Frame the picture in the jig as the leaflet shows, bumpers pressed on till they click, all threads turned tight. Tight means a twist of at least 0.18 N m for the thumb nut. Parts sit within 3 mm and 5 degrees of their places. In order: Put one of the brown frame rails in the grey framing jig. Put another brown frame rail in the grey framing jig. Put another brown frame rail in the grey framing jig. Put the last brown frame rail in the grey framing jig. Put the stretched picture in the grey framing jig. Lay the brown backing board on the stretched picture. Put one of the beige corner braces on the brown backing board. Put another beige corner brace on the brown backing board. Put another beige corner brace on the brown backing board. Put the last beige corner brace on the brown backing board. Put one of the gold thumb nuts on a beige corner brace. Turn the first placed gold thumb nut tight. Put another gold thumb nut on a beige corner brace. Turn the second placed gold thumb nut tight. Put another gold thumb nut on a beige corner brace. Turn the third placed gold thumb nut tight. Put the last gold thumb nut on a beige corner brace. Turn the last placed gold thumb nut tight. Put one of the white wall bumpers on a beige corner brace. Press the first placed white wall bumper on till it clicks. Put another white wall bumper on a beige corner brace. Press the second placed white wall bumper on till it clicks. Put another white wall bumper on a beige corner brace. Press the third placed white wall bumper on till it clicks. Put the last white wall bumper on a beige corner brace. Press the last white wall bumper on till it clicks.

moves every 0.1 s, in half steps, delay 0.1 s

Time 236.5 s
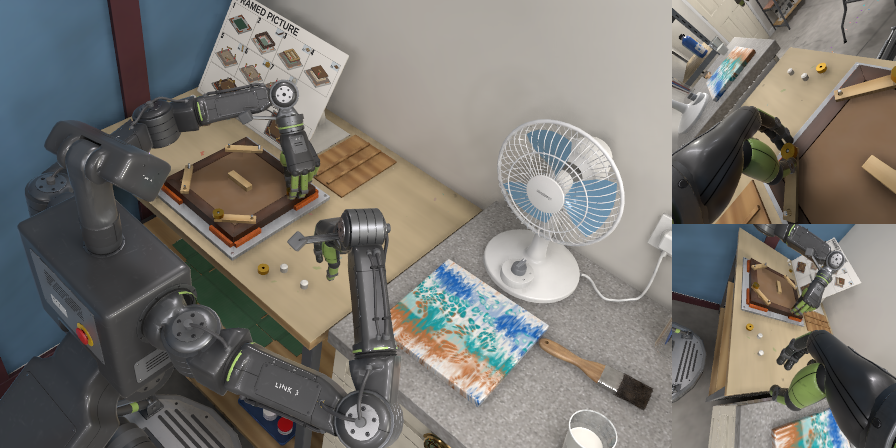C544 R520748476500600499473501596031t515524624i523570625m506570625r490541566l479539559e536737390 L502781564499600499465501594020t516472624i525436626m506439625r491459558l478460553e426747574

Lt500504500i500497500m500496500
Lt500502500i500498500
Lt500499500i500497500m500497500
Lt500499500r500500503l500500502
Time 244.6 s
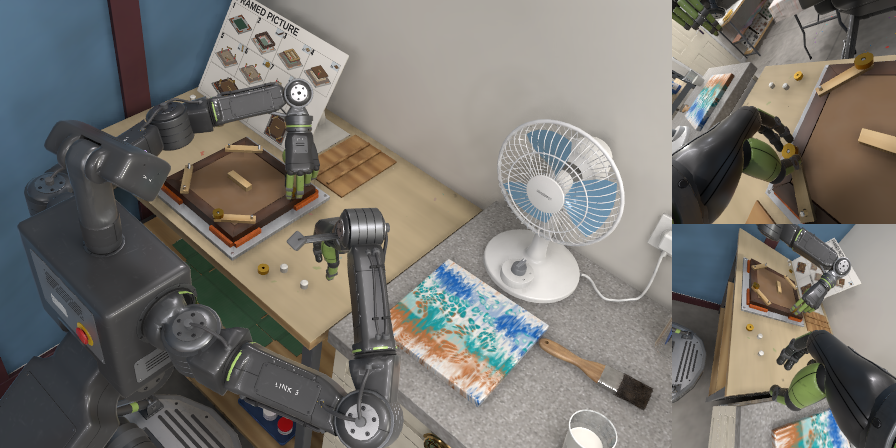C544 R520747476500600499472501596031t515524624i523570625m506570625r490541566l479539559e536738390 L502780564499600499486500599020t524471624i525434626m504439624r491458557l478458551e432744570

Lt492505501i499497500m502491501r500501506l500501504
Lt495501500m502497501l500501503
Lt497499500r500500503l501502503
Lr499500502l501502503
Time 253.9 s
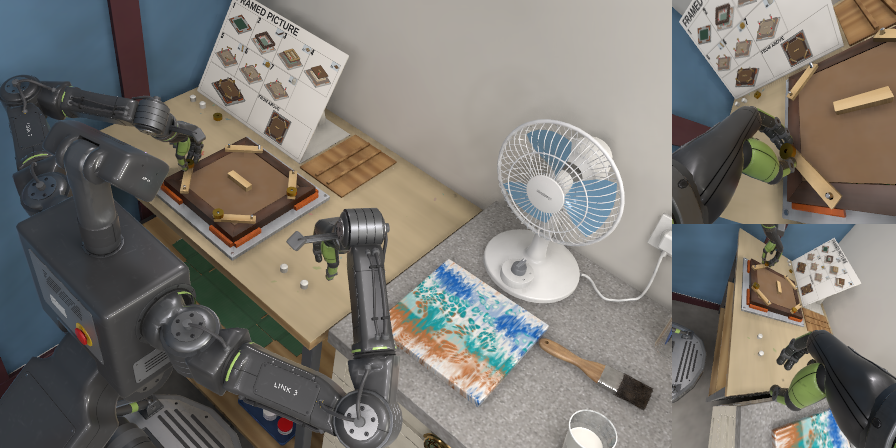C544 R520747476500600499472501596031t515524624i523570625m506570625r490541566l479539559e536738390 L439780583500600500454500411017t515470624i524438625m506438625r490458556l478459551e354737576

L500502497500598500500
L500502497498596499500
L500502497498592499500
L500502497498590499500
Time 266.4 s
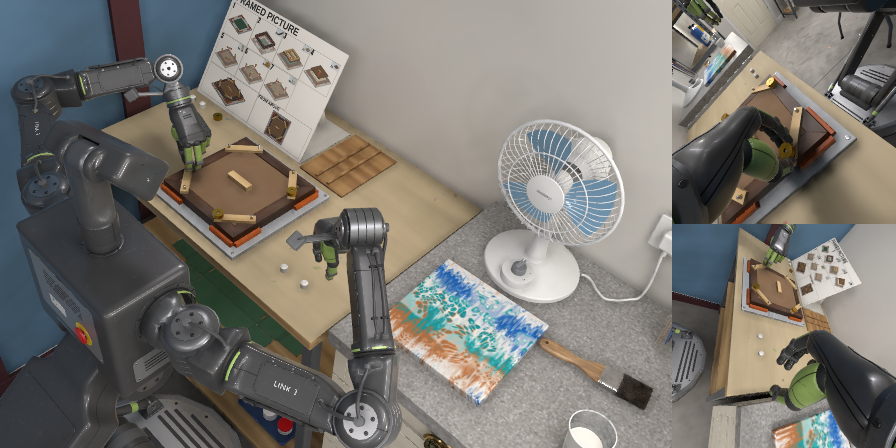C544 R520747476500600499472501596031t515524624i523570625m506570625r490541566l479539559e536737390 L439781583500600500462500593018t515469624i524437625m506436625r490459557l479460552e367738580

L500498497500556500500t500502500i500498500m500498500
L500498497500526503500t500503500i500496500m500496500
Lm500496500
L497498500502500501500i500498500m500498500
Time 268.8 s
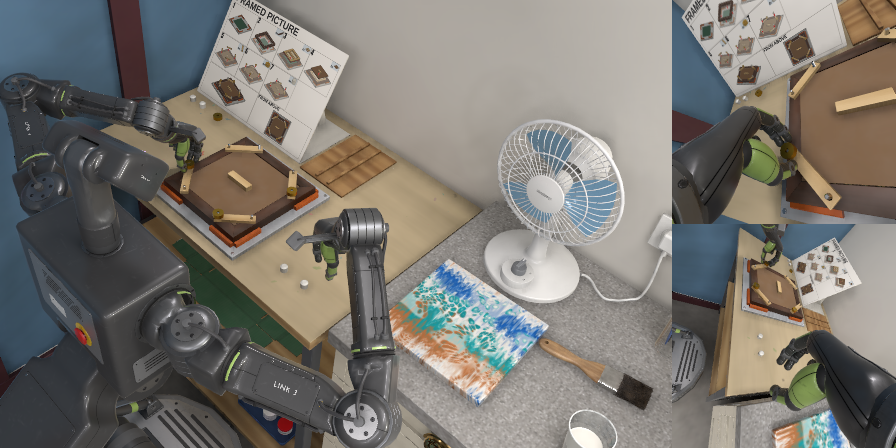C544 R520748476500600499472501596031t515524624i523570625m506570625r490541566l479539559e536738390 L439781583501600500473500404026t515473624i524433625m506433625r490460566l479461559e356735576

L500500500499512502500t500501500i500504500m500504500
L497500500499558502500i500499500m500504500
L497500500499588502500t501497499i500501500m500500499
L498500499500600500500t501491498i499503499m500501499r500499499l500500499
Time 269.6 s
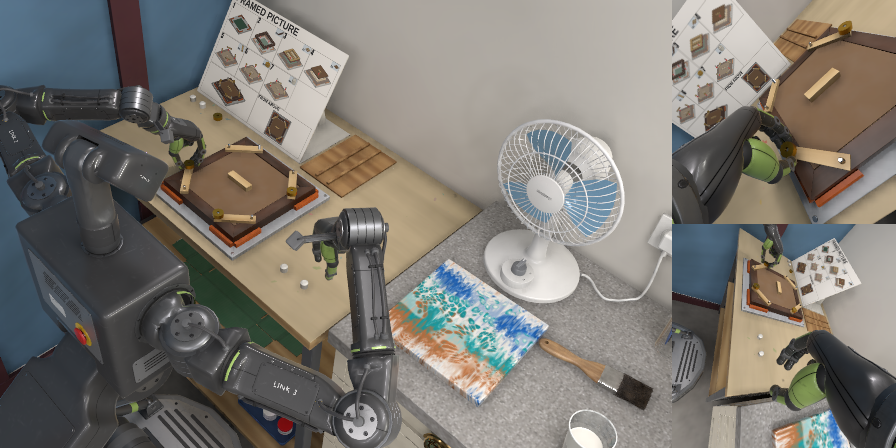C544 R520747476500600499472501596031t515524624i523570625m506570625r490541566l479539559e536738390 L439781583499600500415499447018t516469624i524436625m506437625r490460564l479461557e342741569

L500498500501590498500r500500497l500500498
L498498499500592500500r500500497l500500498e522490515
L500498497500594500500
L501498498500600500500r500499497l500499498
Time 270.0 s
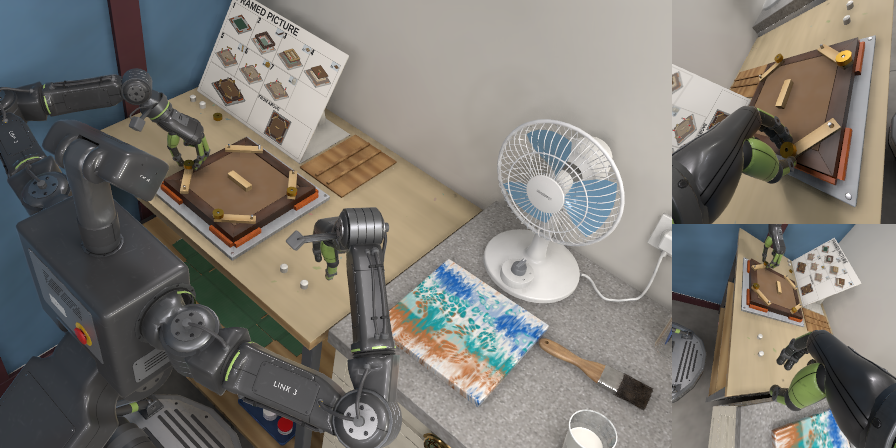C544 R520747476500600499472501596031t515524624i523570625m506570625r490541566l479539559e536737390 L439781583499600500402499520018t515469624i524436625m506437625r491460560l479460554e345740571

L500500497500610500500e576486540
L500498497500616500500
L498498499500618500500r499499499l500499499
L498498499500602500500t501495499i499503499m500503499e586490527
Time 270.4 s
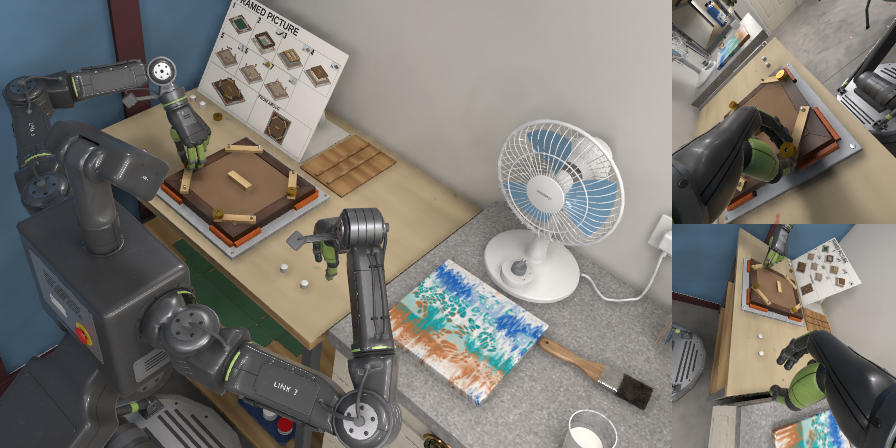C544 R520747476500600499473501596031t515524624i523570625m506570625r490541566l479539559e536738390 L439781583500600500448500585018t515469624i524437625m506437625r491459557l479459552e364738579

L498498499500578500500t500501500i500499500m500499500r500500501l500500501
L497498498500532500500t500502500i500498500m500498500r501501501l500501501
L497498498500482500500t500503500i500497500m500496500
L496498499502436501500i500497500m500497500
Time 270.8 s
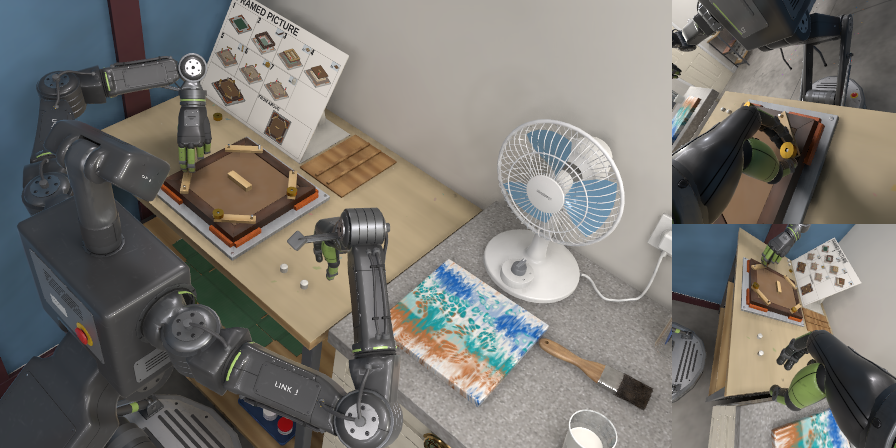C544 R520748476500600499472501596031t515524624i523570625m506570625r490541566l479539559e536738390 L439781583500600499486501599022t515472624i524435625m506435625r491459558l478459552e370737581

L497498500502404501500e416506474
L500498500500388500500t500501500m500499500r499500503l500500502
L498498499500382497500t500501500r499500504
L498498499500388497500t500501500r500501504l501501505
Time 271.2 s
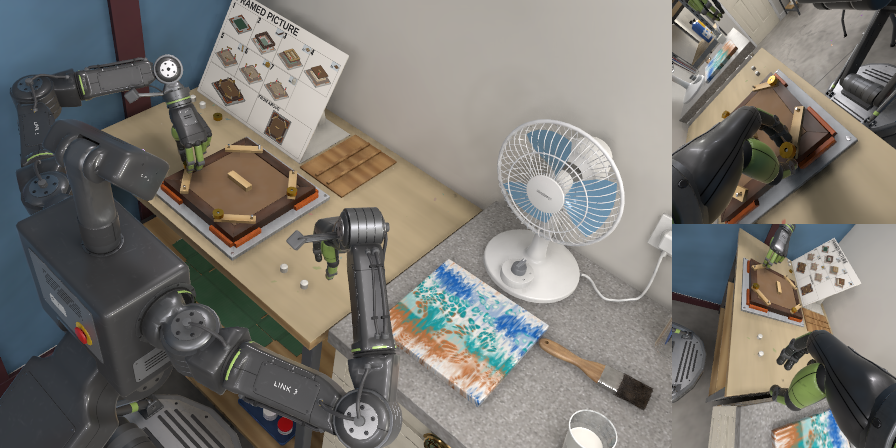C544 R520747476500600499472501596031t515524624i523570625m506570625r490541566l479539559e536737390 L439781583499600500425499566026t515473624i524432625m506433625r490460560l478460554e352739575

L501496498501398498500t500501500m500499500r500500502
L501496498501404498500r500500502l501501504
L501498498501408498500r500500502l500500502
L501498498498408499500r500500502
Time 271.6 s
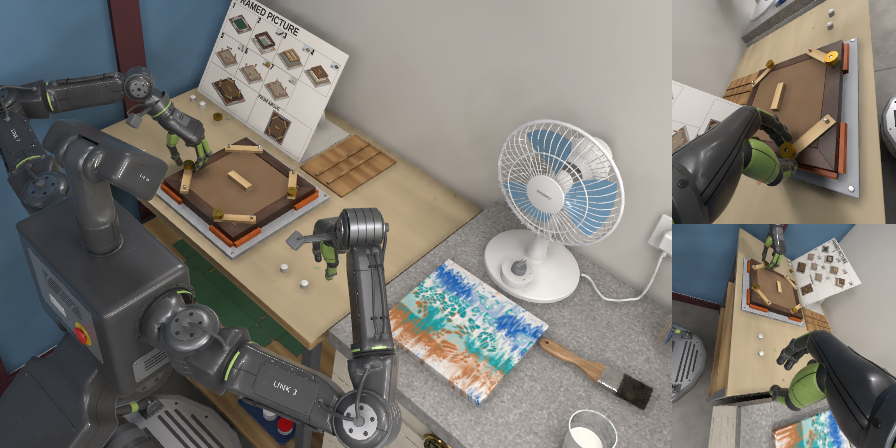C544 R520747476500600499472501596031t515524624i523570625m506570625r490541566l479539559e536737390 L439781583499600500400499505027t515474624i524432625m506432625r490460563l479461558e343741569

L501498498498410499500r500500502l500500501
L500498500500410500500e517488511
L502498501500408500500
L502498501500402500500e564470535
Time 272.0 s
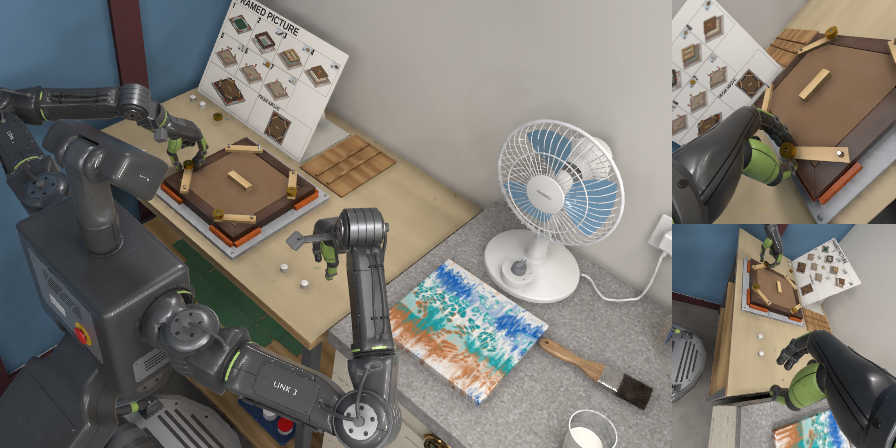C544 R520747476500600499472501596031t515524624i523570625m506570625r490541566l479539559e536737390 L439781583500600499419499442028t515474624i524432625m506432625r490460565l479461560e342741569

L501500498502398501500t500498500i500502500m500502500
L502498501502408501500t500495500i500505500m500504500
L502498501502428501500m500504500
L500498500499472502500t500499500i500505500m500504500
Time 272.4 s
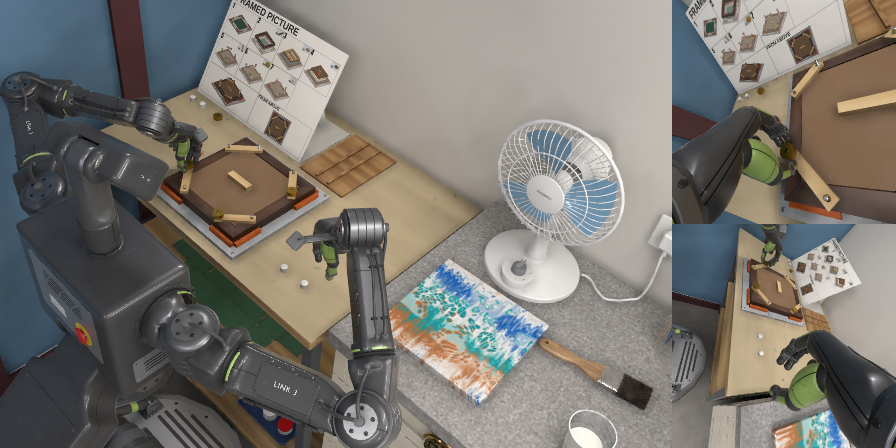C544 R520747476500600499472501596031t515524624i523570625m506570625r490541566l479539559e536738390 L439781583501600500476500403024t515473624i524434625m506433625r490460566l479461560e357735577

L498500499499522502500t501501500i500505500m500504500
L497500500499564502500i499500500m500504500
L497500498499592502500m500504500
L497500498500600500500m500504500
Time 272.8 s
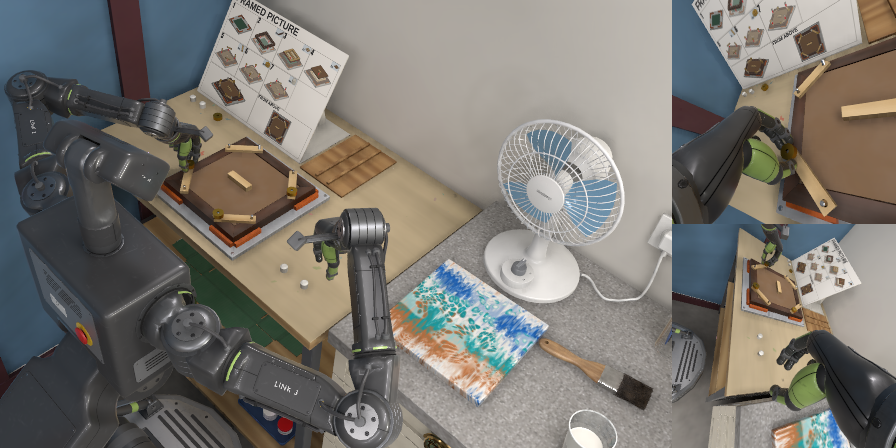C544 R520747476500600499472501596031t515524624i523570625m506570625r490541566l479539559e536738390 L439781583500600500460500408021t515473624i524436626m506439625r490460566l479461560e351737574

L500500497500598500500t500496499i500505499m500501499
L501500496498594499500t501491498i500508498m500502498r500499498l500500498
L501500496498592499500t501487497i499510498m500504498r500500497
L501498496498592499500i498510497m500505498l501500497
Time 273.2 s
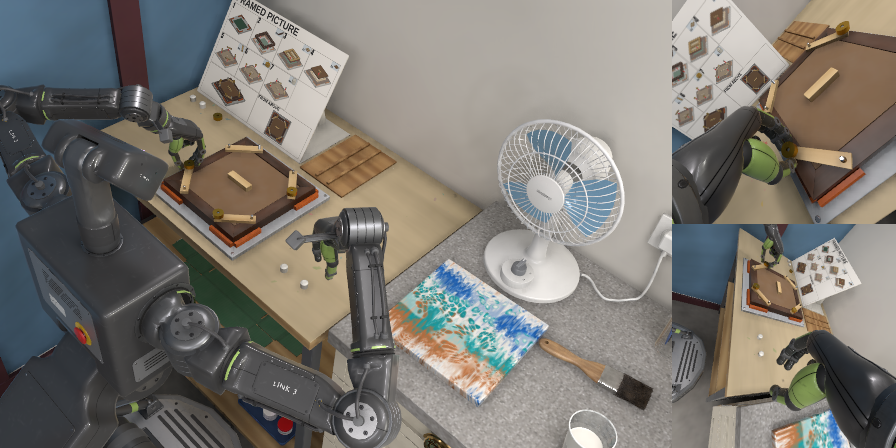C544 R520747476500600499472501596031t515524624i523570625m506570625r490541566l479539559e536738390 L439781583499600500410499457018t515470624i524436626m506440624r490460564l479461559e341741568

L501498496498592499500m500506498r500500497
L499500494498592499500i498511497r500500497l501499497e526490516
L499500494498594499500t502489497r500500497
L498498496497604500500r500500497l500500498
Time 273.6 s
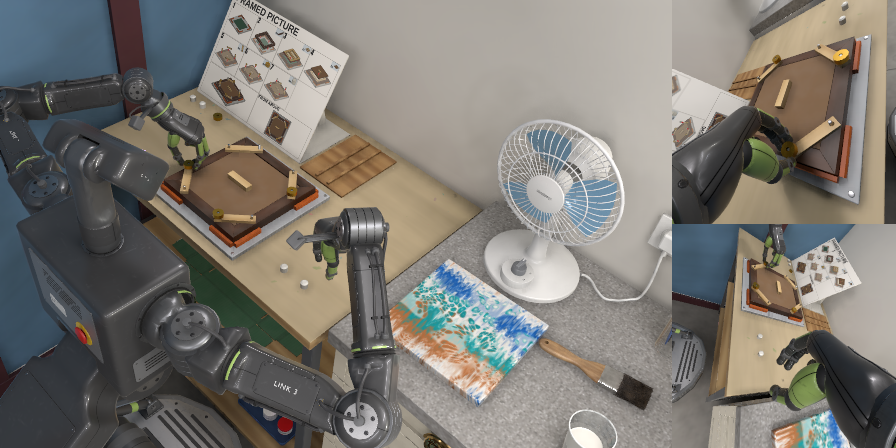C544 R520747476500600499473501596031t515524624i523570625m506570625r490541566l479539559e536737390 L439781584500600500401499514016t514469624i524436626m506441624r491460561l479461556e344741570

L498500496497614500500r500500497l500500498e582484542
L497500495499616502500
L497498495499616502500t502491498i499509498m500504499l500500498
L495498496497600500500t501496499i500504499m500502499r500499500l501500500
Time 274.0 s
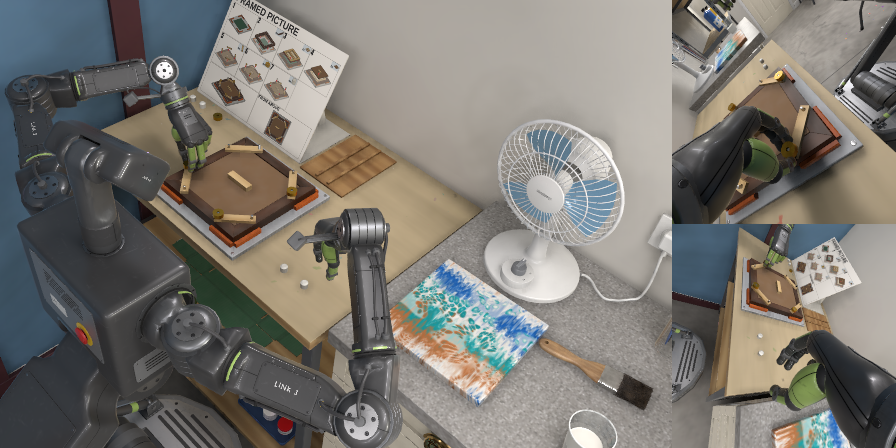C544 R520748476500600499473501596031t515524624i523570625m506570625r490541566l479539559e536738390 L440781583500600501450499587016t514470624i524436626m506441625r491460558l479460553e365737580

L495498496497576500500t500501500i500499500m500499500r500500501l500500501e564488515
L494500498499544502500t500502500i499497500m500497500
Lt500504500i499495500m500495500
hold
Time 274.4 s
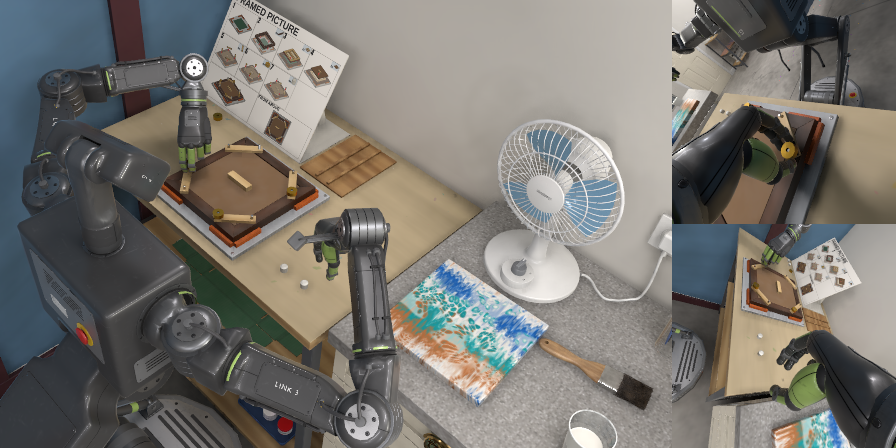C544 R520748476500600499472501596031t515524624i523570625m506570625r490541566l479539559e536738390 L440781583500600499494501600020t514472624i524435626m505439625r491460559l479460553e373736582

Lt500502500i500497500m500497500
Lt501500500
L500498497500482500500
L500498497500456500500t500499500
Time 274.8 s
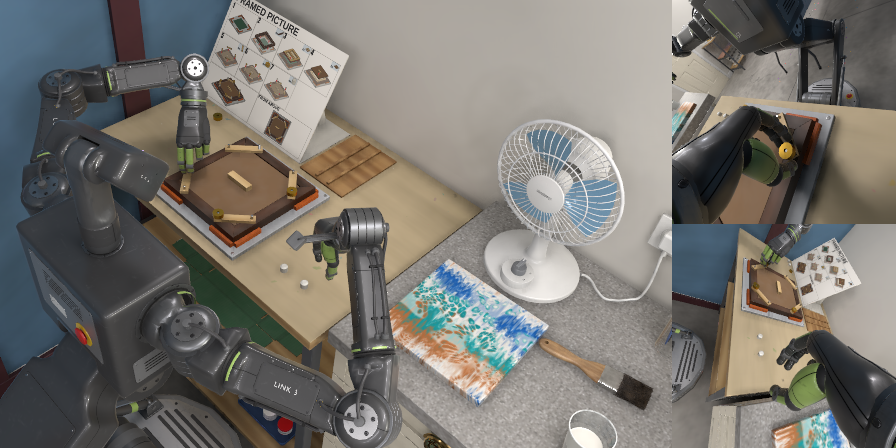C544 R520747476500600499472501596031t515524624i523570625m506570625r490541566l479539559e536738390 L439781583499600499495501600027t514474624i523431626m505434625r491460559l479460553e373736582

L497498498501424498500
L496498499501400498500
L497498500500386500500
L500498500500384500500
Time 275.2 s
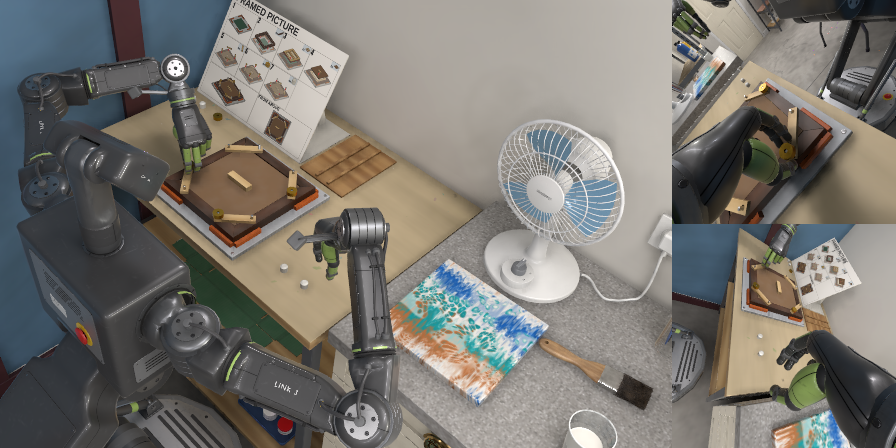C544 R520747476500600499472501596031t515524624i523570625m506570625r490541566l479539559e536738390 L439781583499600500437500578026t514474624i523431626m505434625r491460559l479460553e355739576

L501498498501392498500i500499500m500501500
L500498497501400498500i500498500m500499500l500500501
L500498497500406497500t500501500i500500499m501498500r500500502l501501502
L501498498498408499500t501501500i500501499l501502503
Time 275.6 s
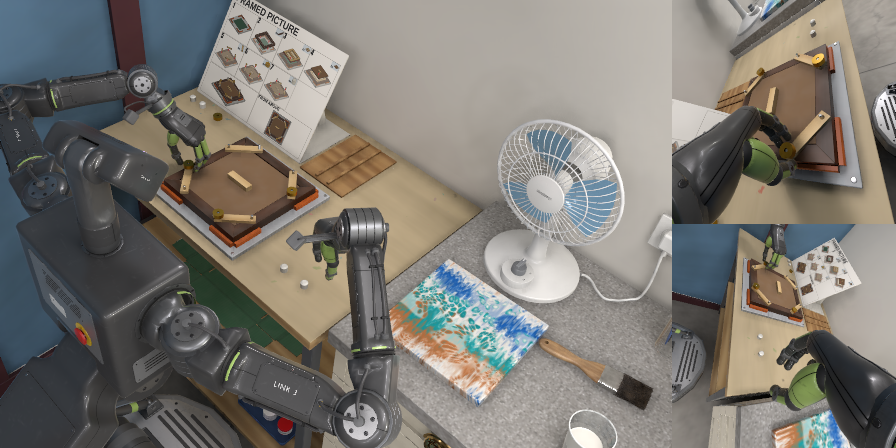C544 R520747476500600499472501596031t515524624i523570625m506570625r490541566l479539559e536738390 L439781583499600500402499519027t514474624i523430626m505434625r491460559l479460554e344741570

L501498498500410500500r499499504
L500498500500410500500i500501500m500499500r499500504l500500502e504490501
L502498501500408500500r499499503
L502498501500408500500r500500502l500500501
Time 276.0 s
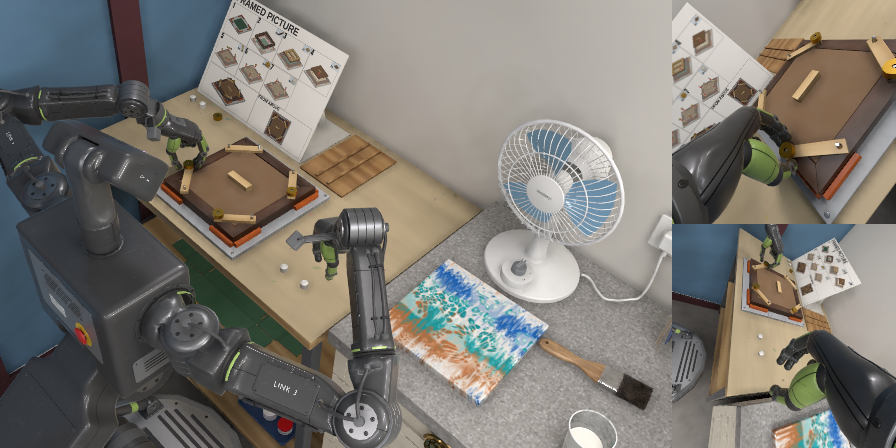C544 R520747476500600499472501596031t515524624i523570625m506570625r490541566l479539559e536737390 L439781583500600499416500446028t515474624i523431625m506432625r490460563l479462557e343740569

L500500500500402500500r500500502l500500501e565472537
L500498500500398500500t500496500i500505500m500504500l500499502
L502496501502412501500
L502500501500434503500t500496500i500505500m500504500
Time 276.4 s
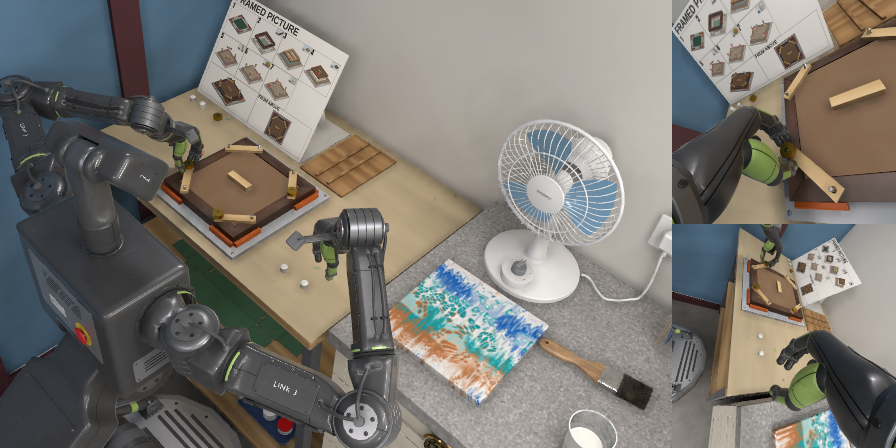C544 R520747476500600499472501596031t515524624i523570625m506570625r490541566l479539559e536738390 L439780583501600500472500404024t515473624i523434625m506434625r490460566l479461559e358734577

L500500500500482503500t500501500i500505500m500504500e524490509
L500500500499532502500i500505500m500504500
L497500500499572502500t500498500i500501500m500499500
L497500498499594502500t500491498i500501499m500500499r500500499l500500499
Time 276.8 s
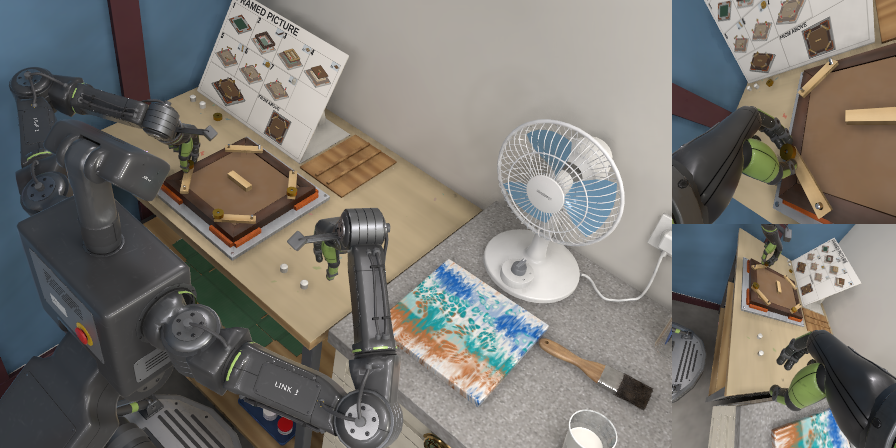C544 R520747476500600499472501596031t515524624i523570625m506570625r490541566l479539559e536737390 L439781583500600500479500402021t515473624i524438626m506437625r490460566l479461560e358734577

L497500498500600500500t501487497i499504498m500503498r500500497l500500497
L498500499501596498500t501488497i499508497m500506498l501500497
L500498500500592497500r500500497
L500498500498590499500t500490497i499509497m500506498r500500497l501499498
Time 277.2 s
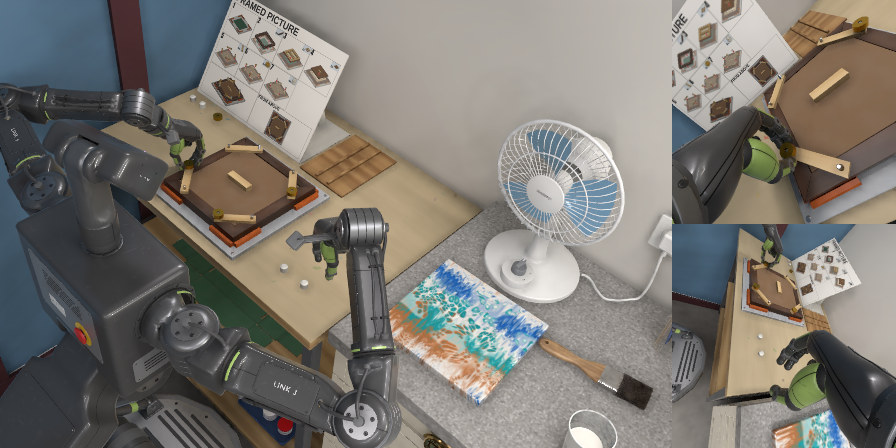C544 R520747476500600499472501596031t515524624i523570625m506570625r490541566l479539559e536737390 L439781583499600500416500446017t516469624i524437625m506437625r490460563l479461557e341741568

L500498500498590499500i498508498l501499498
L500498500498592499500r500500497l500500498
L498498499498592499500l500500498e529490518
L498498499500596500500r500499497l500500498
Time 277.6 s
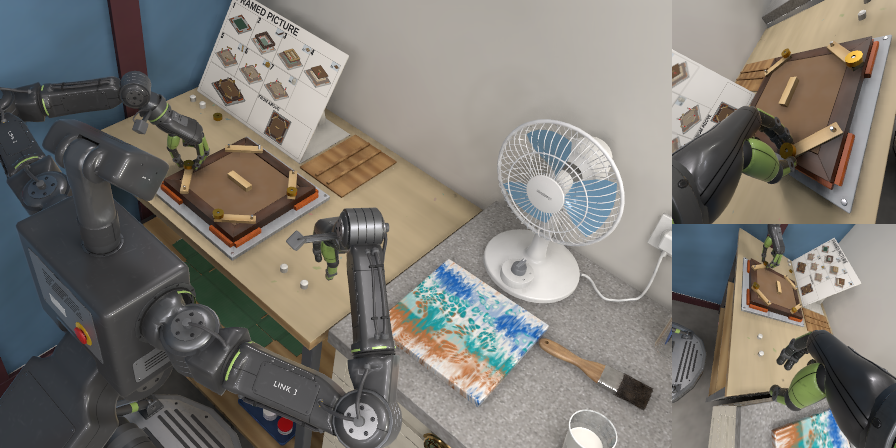C544 R520747476500600499472501596031t515524624i523570625m506570625r490541566l479539559e536737390 L439781583499600499400499501017t516469624i524437626m506437625r490460560l479460555e342741569

L498498499500604500500
L498498499500612500500t500490497r500499498l500499498e579482539
L498498499501616498500
L500498500501614498500t500492498i499506498m500504498r500499499
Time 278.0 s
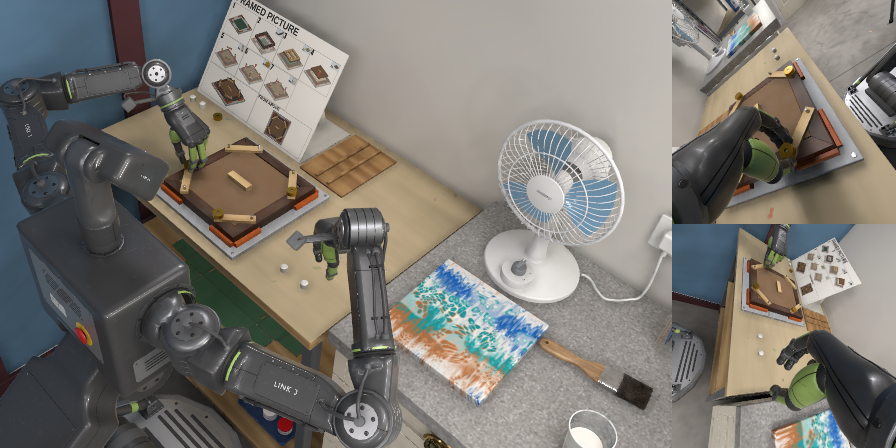C544 R520747476500600499473501596031t515524624i523570625m506570625r490541566l479539559e536738390 L439781583499600499429500570017t515469624i523437626m506437625r490459557l479460552e355738576

L498498499500594500500t500497499i500502499m500501499r500500501l500500501
L498498499500562500500t500501500i500499500m500499500l500501501e556490514
L498498499502512501500t500503500i500497500m500497500
L498498499502462501500t500503500i500496500m500496500
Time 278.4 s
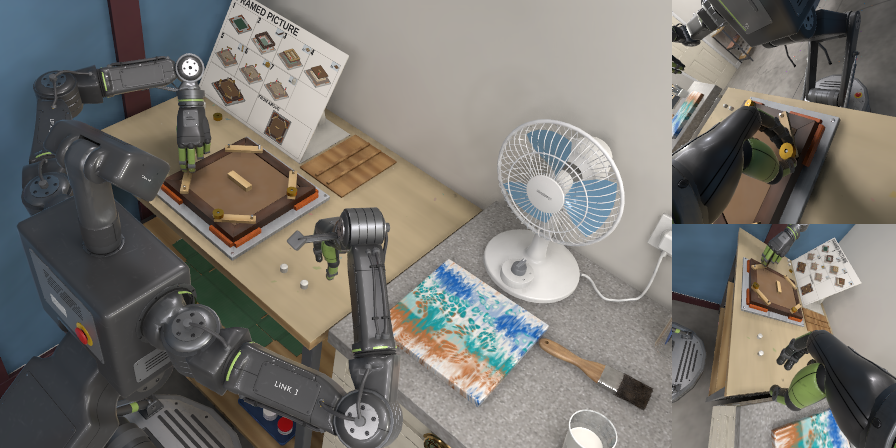C544 R520748476500600499472501596031t515524624i523570625m506570625r490541566l479539559e536738390 L439781583500600499489501599019t515471624i524437625m506437625r490459558l478459552e371736581

L498498499500420500500
L497498500500396500500i500497500r500500501l501500501
L497498500500386500500r500500502l500500503e403508461
L498498499501384498500t500501500m500499500l500500503
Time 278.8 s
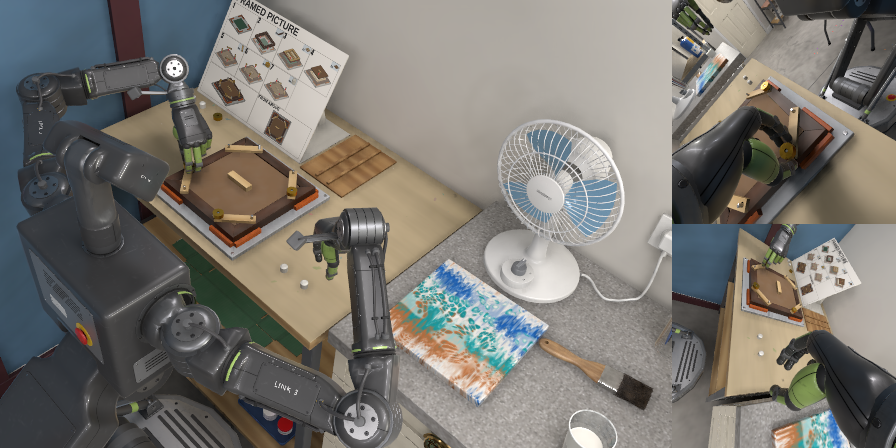C544 R520747476500600499472501596031t515524624i523570625m506570625r490541566l479539559e536738390 L439781583499600500443500582026t515473624i524433625m506433625r490459558l478460553e360738578

L500498497501390498500r500500502l500500503
L500498497500400497500m500499501r500500502
L501496498500406497500l500500502
L501498498500410500500r500500502
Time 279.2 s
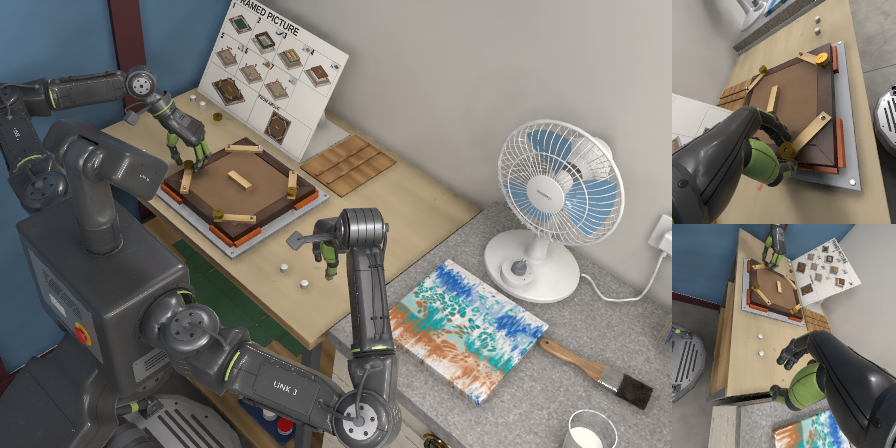C544 R520747476500600499472501596031t515524624i523570625m506570625r490541566l479539559e536737390 L439781583499600500400500507028t515474624i524431625m506432625r490459561l478460556e342741569

L501498498500410500500l500500502
L500498500501410498500r500500502
L500498500501410498500r500500502l501500501
L503498500500406500500e548474530
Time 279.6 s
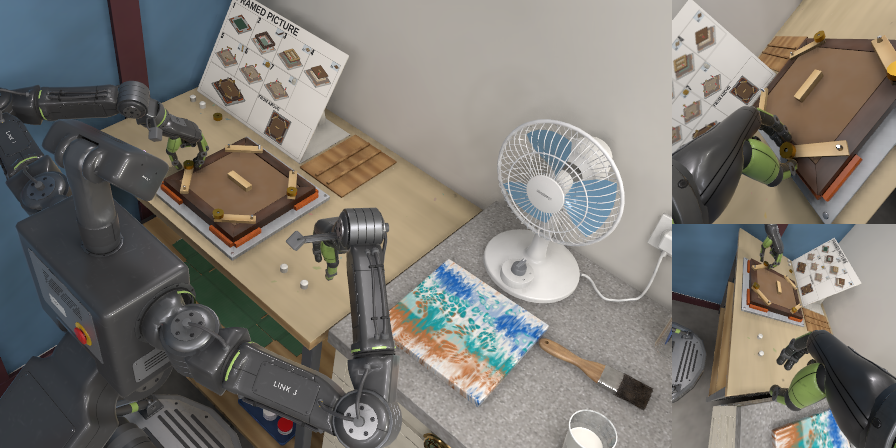C544 R520747476500600499472501596031t515524624i523570625m506570625r490541566l479539559e536737390 L439781583500600500413500451028t515474624i524431625m506432626r490459563l478460558e341741568

L503498500499400502500r500500502l501501501
L502498501500400500500t500497501i500505500m500505500r500501502
L500500500502416501500
L500500500500442503500t500496500i500506500m500506500e564472523
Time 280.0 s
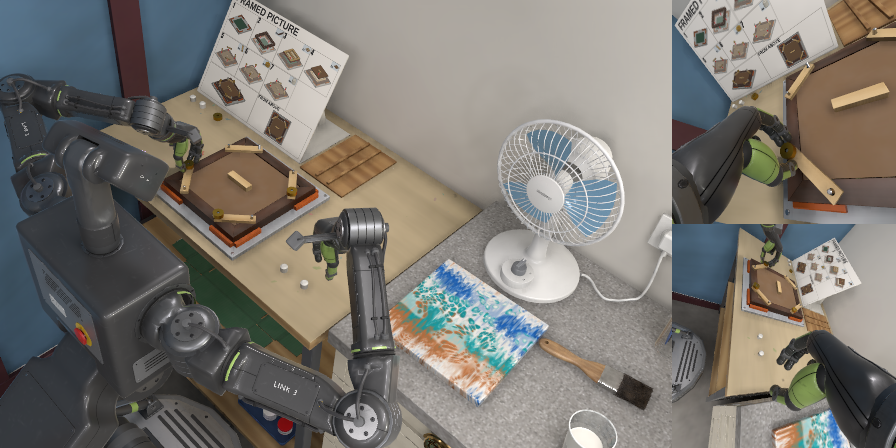C544 R520747476500600499472501596031t515524624i523570625m506570625r490541566l479539559e536738390 L439781583501600500474501403024t515473624i524434626m506434626r491460566l479461560e358734577

L500500500499492502500t500494500i500506500m500506500
L497498500499540502500t500499500i500506500m500501500
L496500499499576502500t500498500i500502500m500502499
L497502498499598502500t500493498i499503499m500504498r500500499l500500499
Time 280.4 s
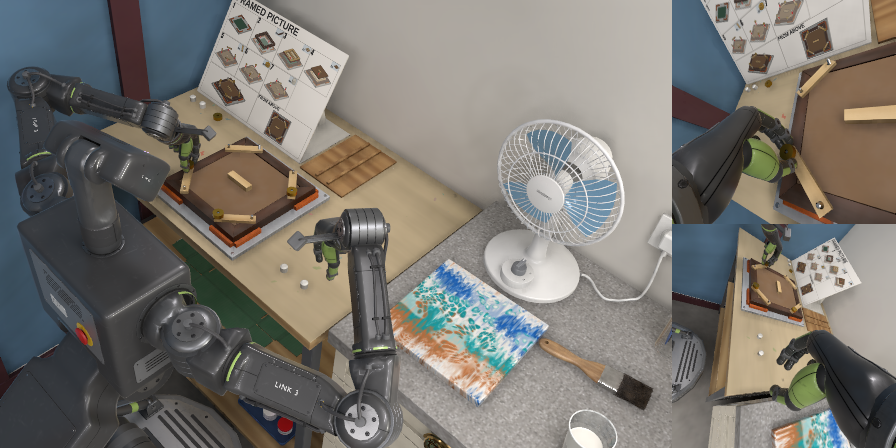C544 R520747476500600499472501596031t515524624i523570625m506570625r490541566l479539559e536738390 L439781583500600500469500405019t516472625i524438626m506437626r491460566l479461560e353735575

L498500499500600500500t500488496i499505497m500507497r500500497l500500497
L497500500501596498500t500485496i498508497m500508497
L497500500501592498500t499487496r500500497l501500497
L499498502498590499500r500500497l501499497
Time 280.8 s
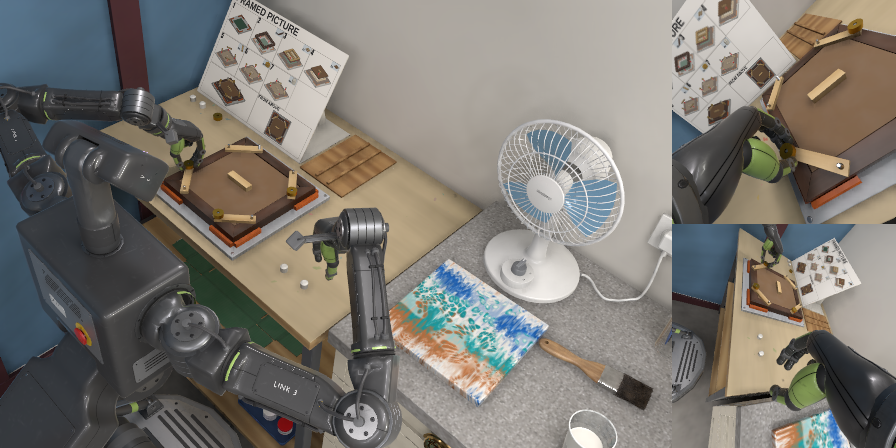C544 R520747476500600499472501596031t515524624i523570625m506570625r490541566l479539559e536738390 L439781583499600500414500448017t516470624i524438625m506437626r491460563l479461557e341741568

L499500502498590499500
L499500502498592499500r500500497l500500498
L499498502500594500500r499500497l500500498e532486520
L500500500500598500500
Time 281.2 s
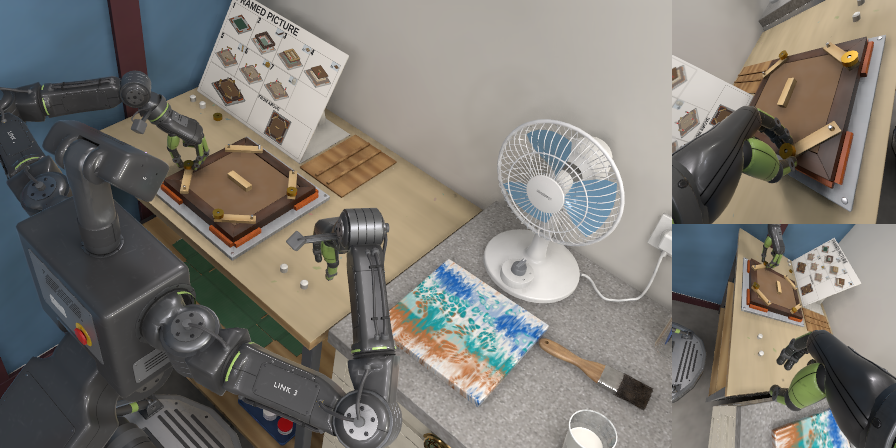C544 R520747476500600499472501596031t515524624i523570625m506570625r490541566l479539559e536738390 L439781583499600500401499513017t516470624i524438626m506437626r491460560l479460554e344740570

L500500500498606499500
L499500502498614499500r500499498l500499498
L500498500500618500500e594482539
L500498500499612502500t499492498i500505499m500505498r500499499l500500499
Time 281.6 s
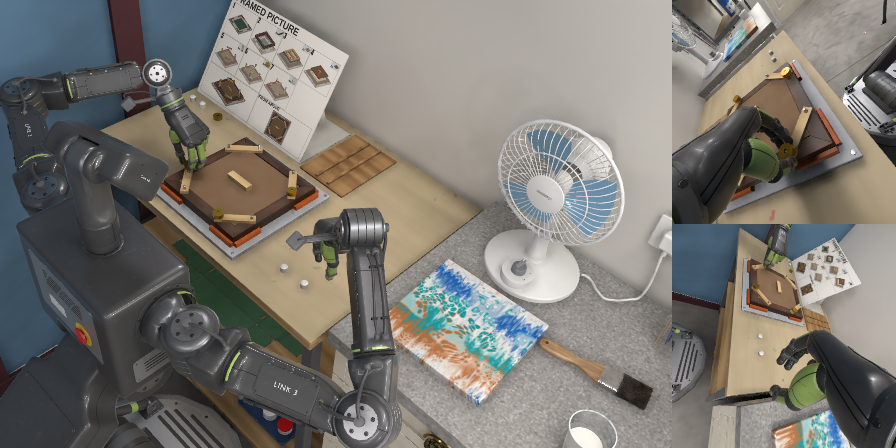C544 R520747476500600499472501596031t515524624i523570625m506570625r490541566l479539559e536738390 L439781583500600500432500573017t516470624i524438626m506437626r490460558l479460552e356738576

L500498500499590502500t500498500i500501500m500501500r500501501l500501501
L500498500499562502500t500501500i500498500m500498500
L500498500500530500500t500503500i499496500m500496500
L498500499500510500500t499505500i499494500m500494500r500500501l501500501
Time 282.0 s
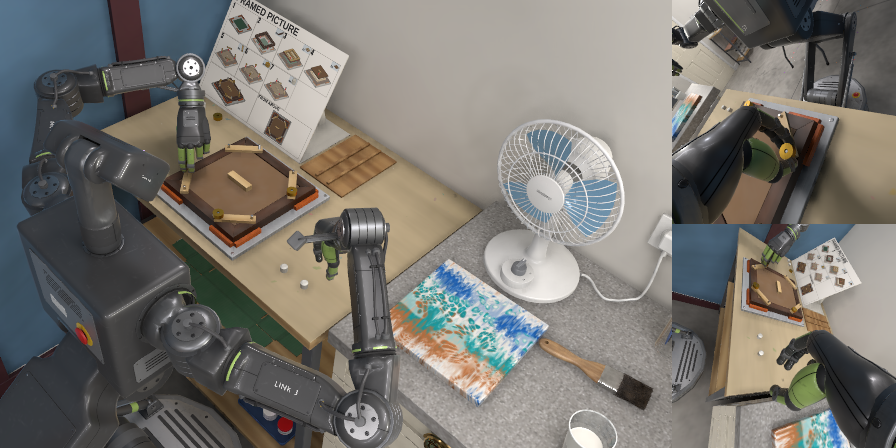C544 R520747476500600499472501596031t515524624i523570625m506570625r490541566l479539559e536738390 L439781583500600500494500600021t516472625i524436626m506436626r490461558l478460552e373736582

Lm500496500r500500502l501500503
Lt499502500i500497500r500499505l501501503
Li501498499m500499499r500500504l500502503
Ll500501503
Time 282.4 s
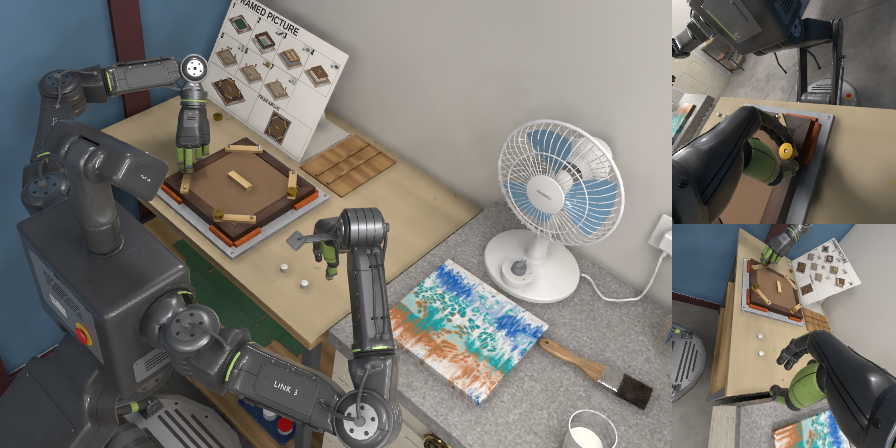C544 R520747476500600499472501596031t515524624i523570625m506570625r490541566l479539559e536738390 L439781583500600500496500600029t515476625i523432626m506432626r490461561l479461555e373736582

L500498497t500499500i501500500r500500502
Li500501500r500500502
Lm500501500l500500501
Lr500500502l500500501
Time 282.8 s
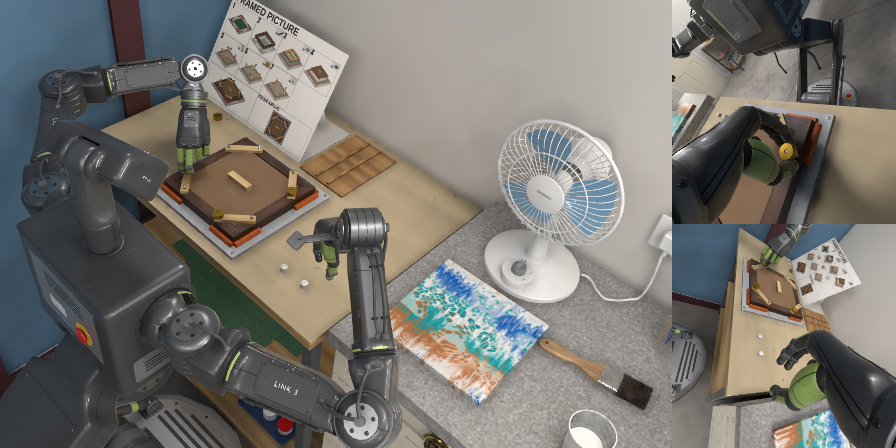C544 R520747476500600499472501596031t515524624i523570625m506570625r490541566l479539559e536738390 L439781583500600500496500600029t515475625i524432625m506431625r490461565l479462558e373736582

Lr500499501
Lr500499501l500499501
L498498499500484500500
L501498498500462500500e472494493
L500498500500438500500
L498498499500414500500
